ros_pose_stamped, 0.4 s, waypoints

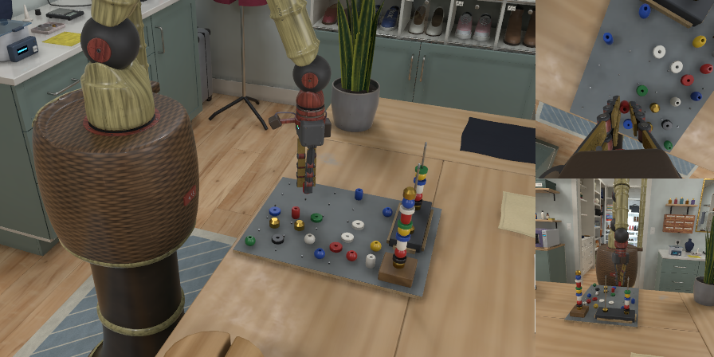R 480 78 91, 0 0 -100, 46 -89 0, 18. Base. Camera 800 -1042 833, -30 79 -53, 94 35 0
pose: {position: {x: 0.4796, y: 0.0784, z: 0.0908}, orientation: {x: 0.972, y: 0.236, z: 0.000, w: 0.002}}
gripper: {position: 0.0176}
base: {forward: 0.0000, left: 0.0000, turn_left: 0.000}

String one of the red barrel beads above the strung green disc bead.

pose: {position: {x: 0.6058, y: 0.1104, z: 0.1993}, orientation: {x: 0.995, y: 0.097, z: -0.004, w: -0.001}}
gripper: {position: 0.0084}
